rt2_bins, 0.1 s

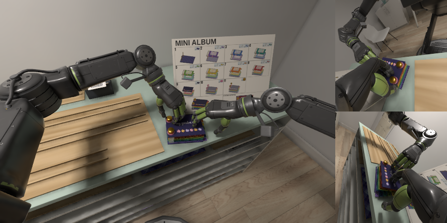R 439 -98 850, 7 26 -96, 18 95 27, 67, tips 15 6 124, 23 88 125, 6 89 125, -10 40 66, -21 39 59. L 458 38 866, 0 -1 -100, 47 88 -1, 31, tips 14 -23 124, 21 -70 125, 4 -69 125, -13 -69 122, -27 -71 109. Base. Head 6 46. Camera 99 8 1267, 70 7 -72, 10 -100 0

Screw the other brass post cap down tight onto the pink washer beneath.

0 128 128 128 128 128 128 116 128 128 128 128 128 128 128 128 128 128 128 128 128 128 128 128 128 128 129 128 129 178 128 128 128 128 128 128 128 128 128 128 128 128 128 128 128 128 128 128 128 128
